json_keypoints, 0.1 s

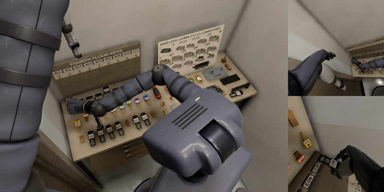R 678 12 145, 73 -34 -59, 43 90 1, 16, tips 15 26 124, 15 69 125, 6 45 62, -10 43 56, -22 42 50. L 412 48 762, 0 0 -100, -100 0 0, 96, tips 15 12 123, 21 -106 124, 4 -106 125, -13 -107 122, -28 -104 102. Base. Camera 53 176 1061, 37 -40 -84, -73 -69 1
{"right": {"points": [589.9, 52.7, 215.1, 670.4, -4.4, 144.6, 685.8, 27.8, 145.1], "thumb": [15.2, 26.1, 124.2], "index": [15.3, 68.8, 125.0], "middle": [6.4, 45.0, 62.4], "ring": [-10.4, 43.2, 55.6], "little": [-22.1, 41.9, 50.4]}, "left": {"points": [412.3, 48.0, 881.9, 354.3, 48.0, 761.9, 470.3, 48.0, 761.9], "thumb": [15.0, 12.0, 123.1], "index": [21.1, -105.7, 124.2], "middle": [4.0, -106.2, 125.3], "ring": [-12.5, -106.9, 121.5], "little": [-28.1, -104.4, 102.2]}, "base": [0.0, 0.0, 0.000]}

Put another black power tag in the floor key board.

{"right": {"points": [615.7, 71.4, 200.4, 711.5, 15.8, 152.9, 720.1, 34.3, 153.1], "thumb": [16.1, 39.7, 120.7], "index": [17.0, 55.1, 121.5], "middle": [6.4, 44.2, 63.1], "ring": [-10.6, 43.5, 55.5], "little": [-21.7, 41.9, 50.3]}, "left": {"points": [412.4, 48.5, 881.7, 354.4, 48.4, 761.7, 470.4, 48.4, 761.7]}, "base": [0.1, 0.0, 0.000]}
